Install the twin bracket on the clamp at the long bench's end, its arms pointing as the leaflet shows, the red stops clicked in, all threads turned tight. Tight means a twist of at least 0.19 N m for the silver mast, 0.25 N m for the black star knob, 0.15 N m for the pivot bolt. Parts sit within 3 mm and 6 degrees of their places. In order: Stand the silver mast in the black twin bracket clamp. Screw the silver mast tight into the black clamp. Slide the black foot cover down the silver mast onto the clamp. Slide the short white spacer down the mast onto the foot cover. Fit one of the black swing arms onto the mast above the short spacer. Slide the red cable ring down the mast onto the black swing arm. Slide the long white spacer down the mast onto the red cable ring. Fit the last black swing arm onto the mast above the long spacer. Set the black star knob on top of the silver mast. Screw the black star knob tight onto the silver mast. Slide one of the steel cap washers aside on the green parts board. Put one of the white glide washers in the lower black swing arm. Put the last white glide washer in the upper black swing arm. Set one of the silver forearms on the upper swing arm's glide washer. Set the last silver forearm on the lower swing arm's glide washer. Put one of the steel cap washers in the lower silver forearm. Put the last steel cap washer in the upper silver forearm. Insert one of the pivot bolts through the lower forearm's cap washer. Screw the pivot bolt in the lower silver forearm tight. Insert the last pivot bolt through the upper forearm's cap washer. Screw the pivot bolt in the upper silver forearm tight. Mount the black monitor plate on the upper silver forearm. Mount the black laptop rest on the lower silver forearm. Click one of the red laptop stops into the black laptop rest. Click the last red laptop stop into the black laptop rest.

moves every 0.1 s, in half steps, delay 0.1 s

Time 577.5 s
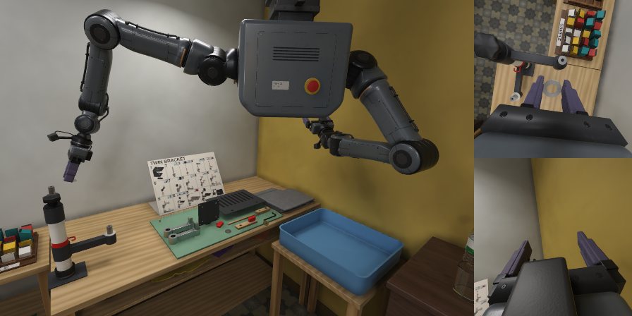C515 R597527557490461592599494508094e630543421 L341582461468591476441500581037e398457453

L484498496
hold
hold
hold
hold
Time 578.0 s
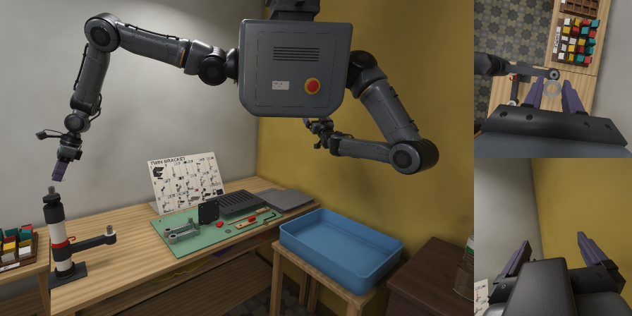C515 R597526557490461592599494508094e630543421 L334581459466591475441500581037e397458454

hold
L490510494
L478520487
L478522487
L485518489
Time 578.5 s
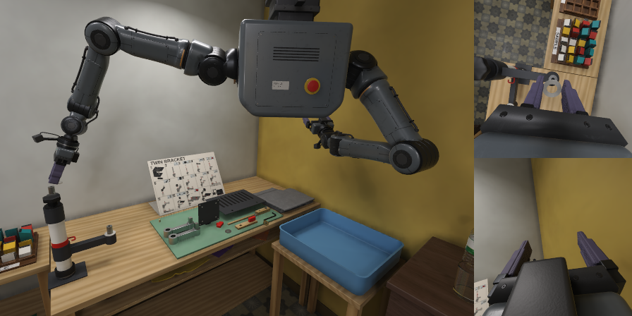C515 R597526557490461592599494508094e630543421 L331585457466591475441500580037e396462456

L490512492
L492508494
L495504495
L495502497
